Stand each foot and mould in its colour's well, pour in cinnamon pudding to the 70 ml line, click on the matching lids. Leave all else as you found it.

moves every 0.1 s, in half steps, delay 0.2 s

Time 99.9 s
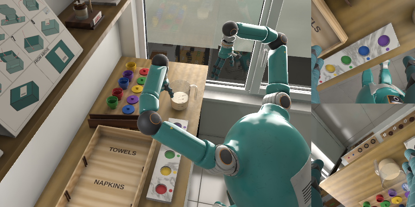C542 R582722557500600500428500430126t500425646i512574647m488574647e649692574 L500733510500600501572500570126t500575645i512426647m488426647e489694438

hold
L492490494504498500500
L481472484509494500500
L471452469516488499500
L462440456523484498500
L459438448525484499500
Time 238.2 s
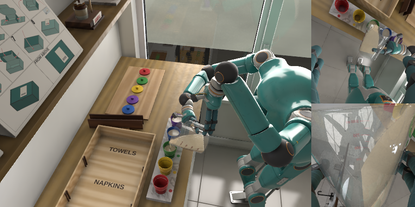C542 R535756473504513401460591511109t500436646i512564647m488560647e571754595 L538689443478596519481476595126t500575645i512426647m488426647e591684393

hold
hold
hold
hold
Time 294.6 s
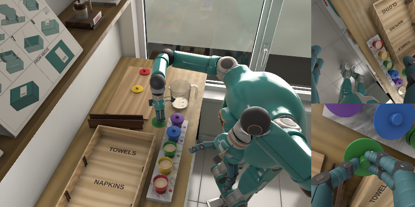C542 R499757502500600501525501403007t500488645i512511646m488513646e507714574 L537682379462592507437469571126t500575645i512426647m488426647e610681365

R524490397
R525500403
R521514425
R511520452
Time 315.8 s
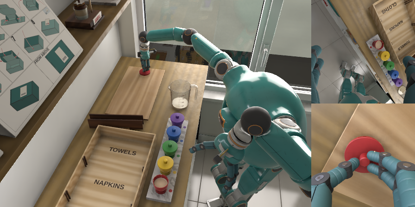C542 R473782648494600497541500409013t500485645i512515646m488514646e544709621 L537682379462592507437469571126t500575645i512426647m488426647e610682365

Rt500510496i500492497m500493497
Rt500510496i500492497m500492497
hold
hold
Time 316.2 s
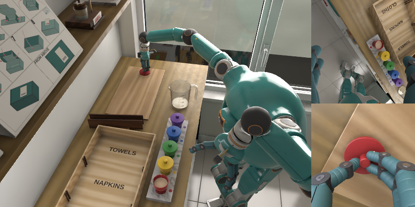C542 R473782648494600497541500409007t500488645i512513646m488512646e544709621 L537682379462592507437469571126t500575645i512426647m488426647e610682365

hold
hold
hold
R500498500
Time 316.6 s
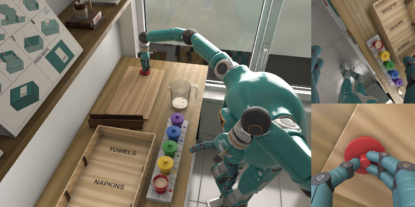C542 R473782648494600498541500409007t500488645i512513646m488512646e544709621 L537682379462592507437469571126t500575645i512426647m488426647e610682365

R498486499
R499470497
R502446483
R503432463
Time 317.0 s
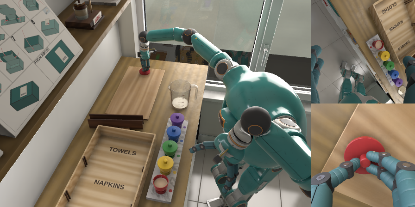C542 R473779647494600497541500409007t500488645i512513646m488512646e544708621 L537682379462592507437469571126t500575645i512426647m488426647e610682365

R507442434
R507462407
R509478395
R510488393497500501500
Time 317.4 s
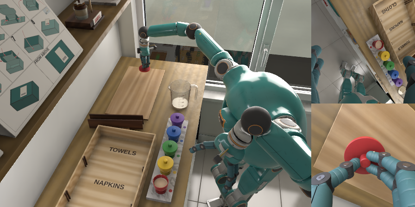C542 R474767634494600498541501409007t500488645i512513646m488512646e550698622 L537682379462592507437469571126t500575645i512426647m488426647e610682365

R511494391
R509494390
R508494392
R509494390
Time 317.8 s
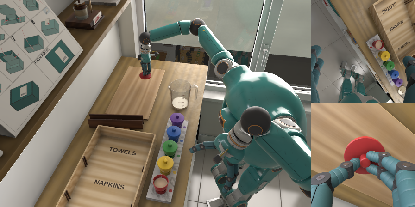C542 R477765607493600498541500409007t500488645i512513646m488512646e553694622 L537682379462592507437469571126t500575645i512426647m488426647e609682365

R510494393
R510494393
R510494393
R510494393e459522483
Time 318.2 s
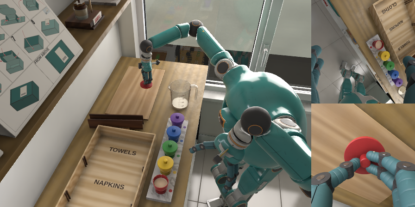C542 R479763583494600498541500409007t500488645i512513646m488512646e549697621 L537682379462592507437469571126t500575645i512426647m488426647e610682365

R510494393e453524478
R509492390
R511494391498500499500
R511494391
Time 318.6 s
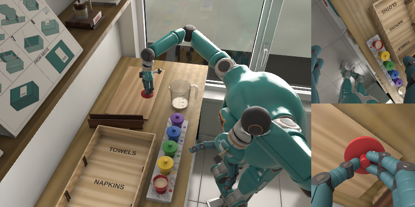C542 R481762562494600498541500409007t500488645i512513646m488512646e538704616 L537682379462592507437469571126t500575645i512426647m488426647e610682365

R511494391
R509494390
R511494391
R511494391e442516425
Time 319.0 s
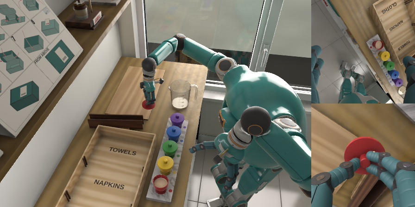C542 R484760535494600498541500409007t500488645i512513646m488512646e524711604 L537682379462592507437469571126t500575645i512426647m488426647e610682365

R510494393
R511494391497500501500
R512494394
R510494393
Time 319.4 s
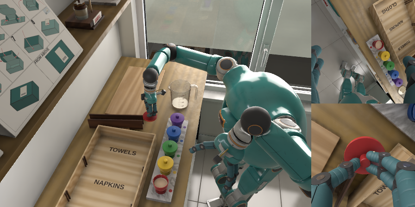C542 R486759511494600497541500409007t500488645i512513646m488512646e511715586 L537682379462592507437469571126t500575645i512426647m488426647e609682365

R511494391
R511492391
R510492393
R510494393e492488397
